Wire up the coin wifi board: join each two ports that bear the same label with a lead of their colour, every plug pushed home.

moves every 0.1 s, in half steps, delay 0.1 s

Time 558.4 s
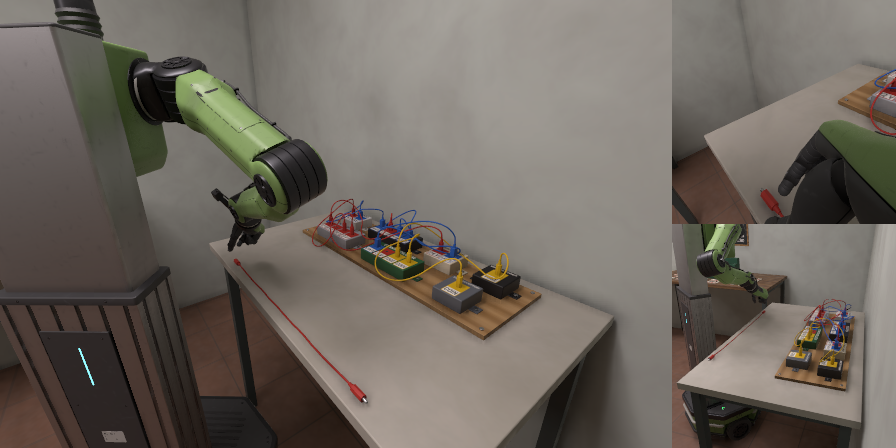C521 R427593456444582511533510594013t515527625i515566626m506543574r491540566e483525369

hold
hold
R501514512508512501500
R503530523514526504500
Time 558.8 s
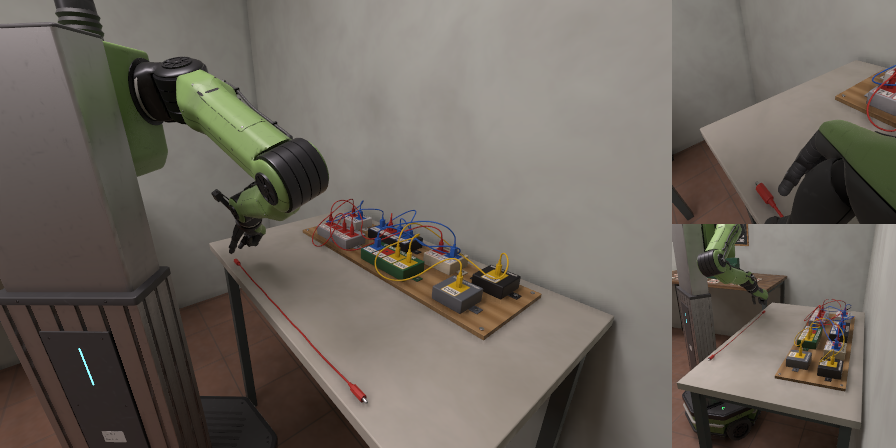C521 R428595457445582513535509593013t515527625i515566626m506543574r491540566e480527367

R497536525514530504500
R490536526514528504500
R485536528513528506500
R479534528510526507500
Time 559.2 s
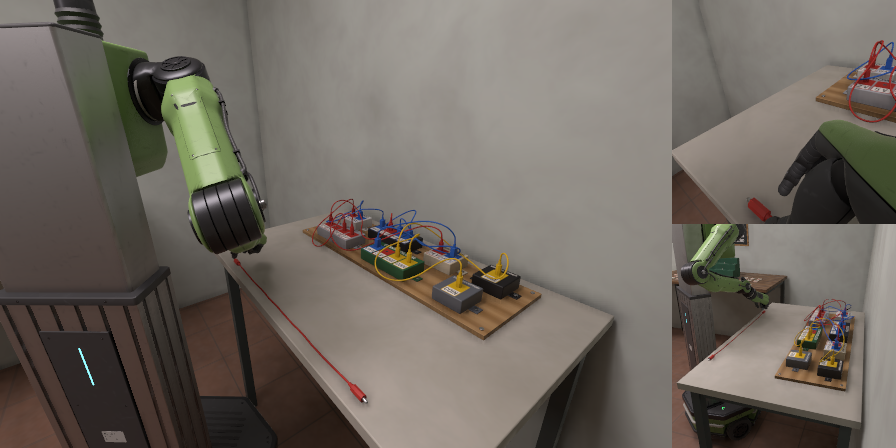C521 R427602463447578533554501584013t515527625i515566626m506543574r491540566e454540359

R477530527508522506500
R476528524506518505500
R484526517503512503500
R495524506
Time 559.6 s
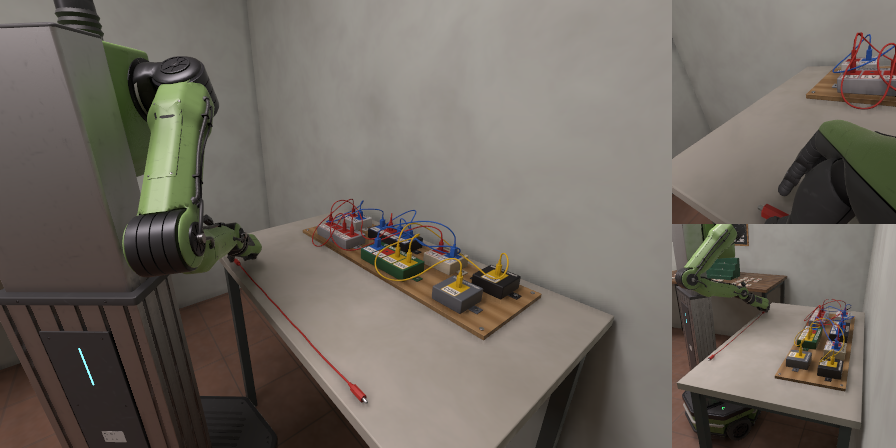C521 R422609469450575544565500576013t515527625i515566626m506543574r491540566e434548360

R502518501500500500500
R501512498
R500508500500500500500
R498506499
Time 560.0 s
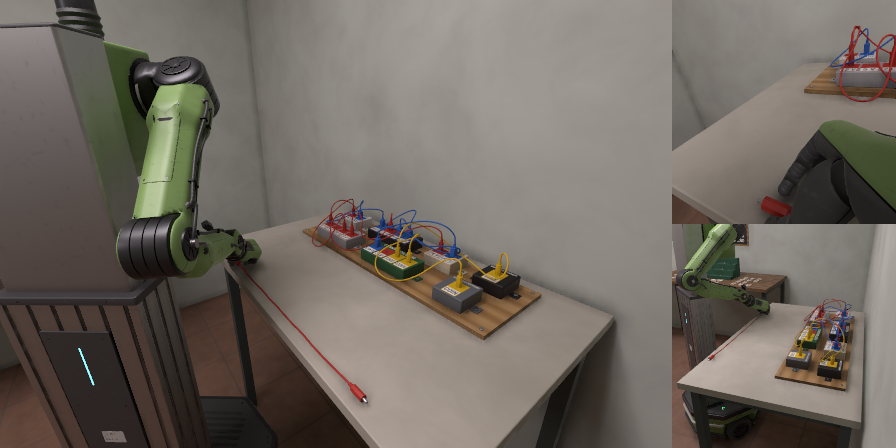C521 R422611469450574544566499575012t516528625i515566626m506543574r491540566e433549360

hold
hold
hold
Rt499505500i500494500
hold
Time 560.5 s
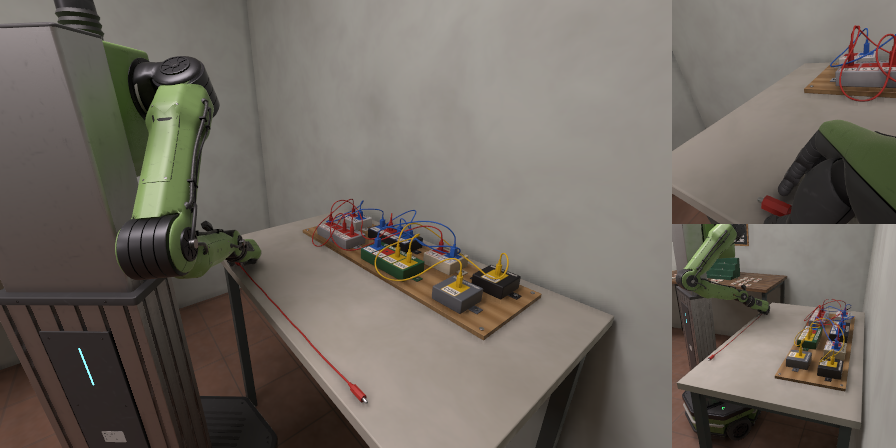C521 R422611469450574545566499575012t516528625i515566626m506543574r491540566e433549360

Ri501493500
Rt499505500i501492500
Rt499505500i501492500
Ri500492499
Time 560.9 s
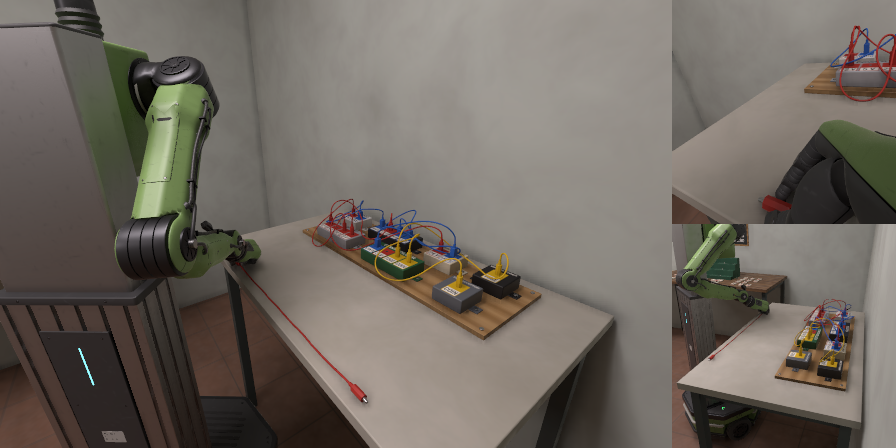C521 R422611469450574545566499575004t517533625i516560627m506543574r491540566e433549360

Rt499504499i501493498
Rt499511496i501487495m500500498r499500498
Rt500518494i503482493m500500497r500500497
Rt500520492i503482492m500500497
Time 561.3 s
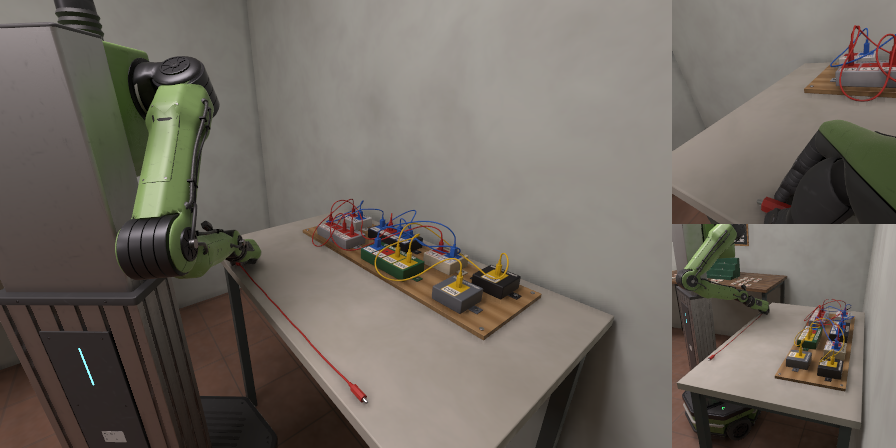C521 R422611469450574545566499575002t517533625i516557626m506543573r490540565e433549360

Rt500520493i503481493m500500497r500500497
Rt500519493m500500497r500500497
Rm500500497
Rm500500497r500500497
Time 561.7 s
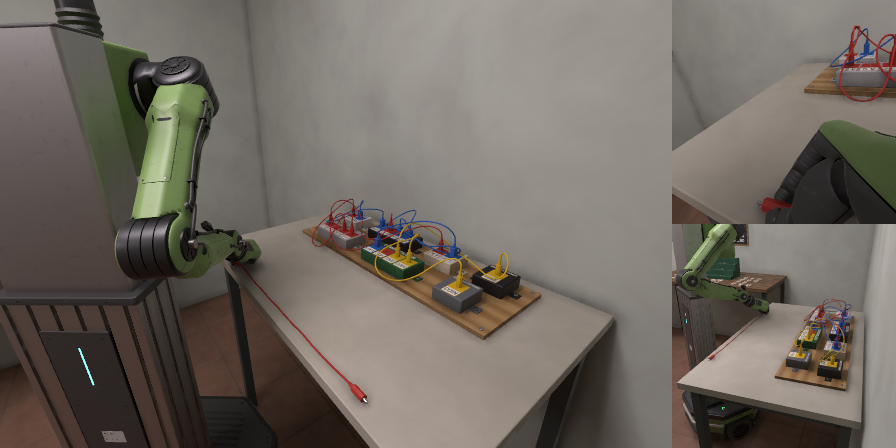C521 R422611469450574545566499575001t516534625i516556626m506544569r490540561e433549360

hold
Rm500500497r500501497
hold
hold
R502504501i502487495m500500498r500498500
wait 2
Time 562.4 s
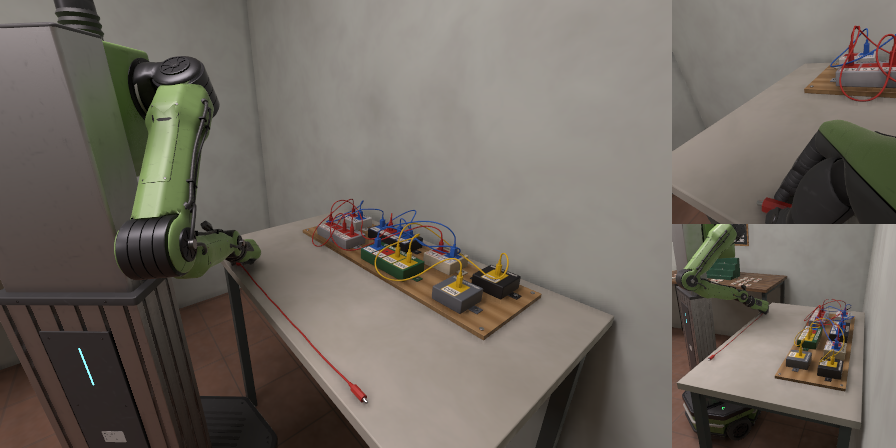C521 R422611469450574545566499575001t516534625i516556626m506544565r490541558e433549360

Rr500498501
hold
Ri502489497
hold
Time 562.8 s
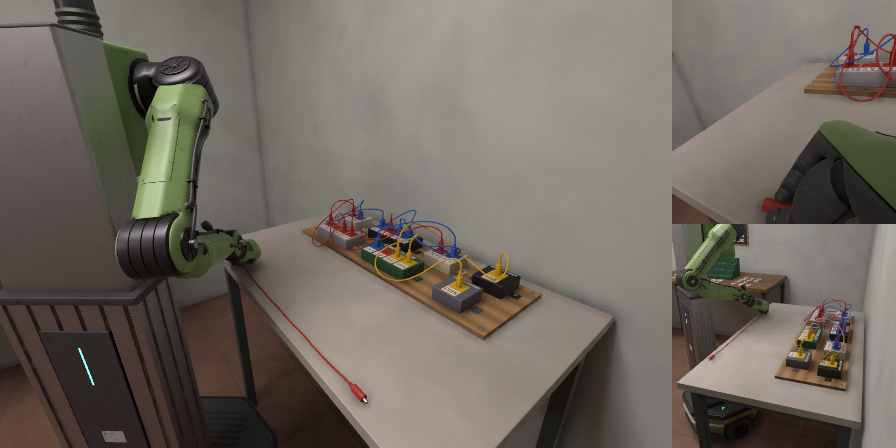C521 R422611469450574544566499575001t516534624i516557626m506544564r490538559e433549361

hold
hold
hold
R500494500
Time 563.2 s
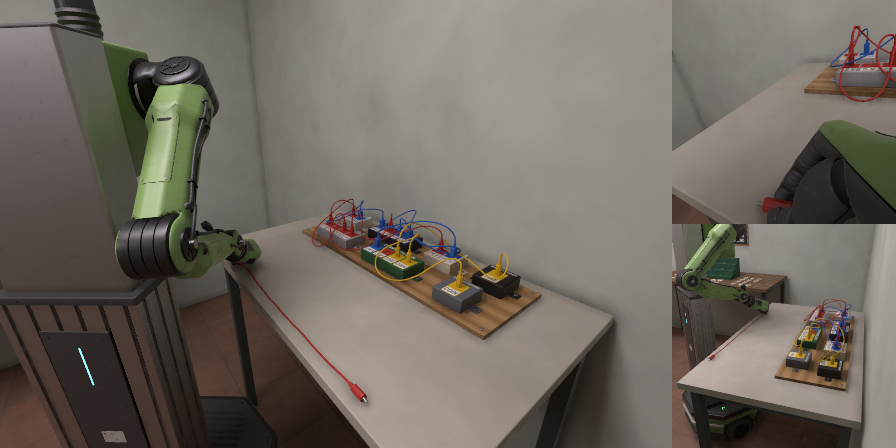C521 R422611469450574545566499575001t516535624i516558627m506544564r490538559e433549361

R503480499503496499500
R507446499519484491500
R509418500535468485500
R514422504543454482500
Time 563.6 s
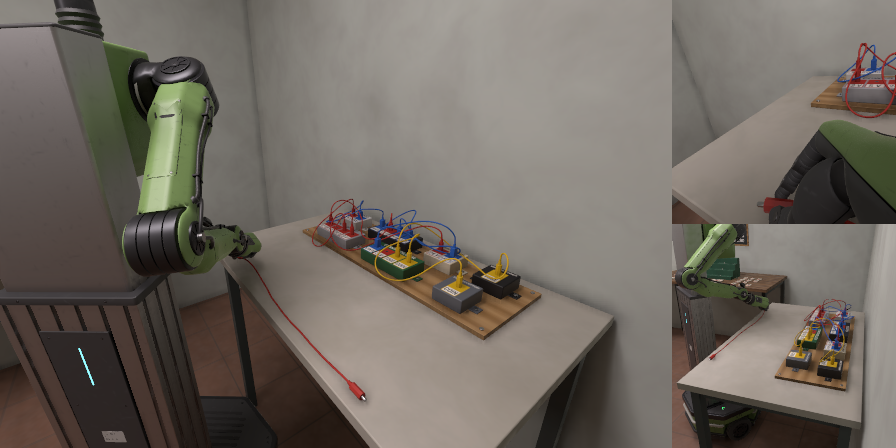C521 R423601469449571548556486582000t515537623i516560627m506544564r490538559e442544358

R519444511541446483500
R531468519539442482500
R545486522535442481500
R564500524532444477500
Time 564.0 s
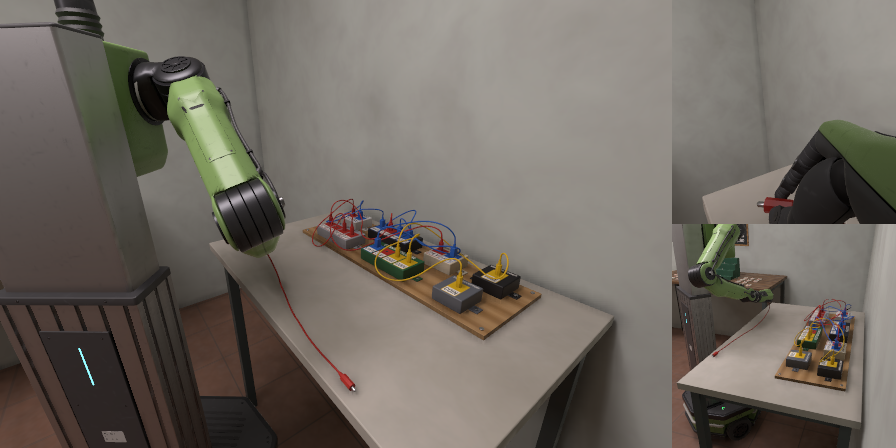C521 R428593471439566545521459589000t515537623i516560627m506544564r490538559e467539365

R582504526531446475500
R602502522529448474500
R616498515528450471500
R622488507527450470500
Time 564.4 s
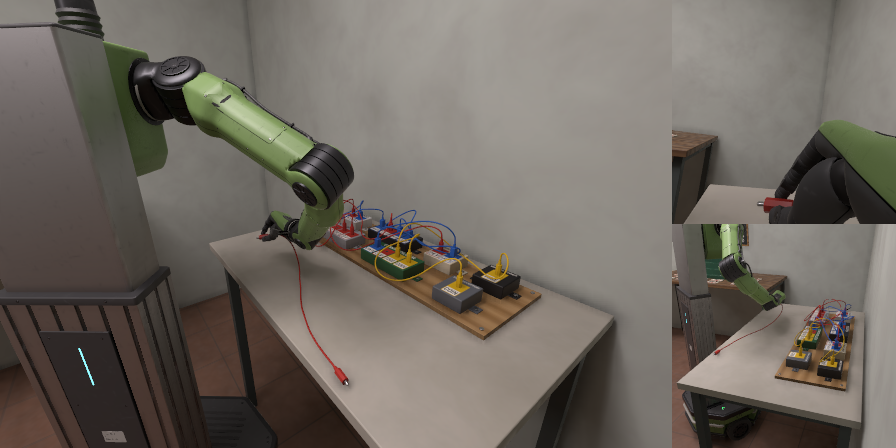C521 R450593476437570534473439575000t515537623i516560627m506544564r490538559e498526392

R614478501524454471500
R571482499515472481500
R525494498
hold
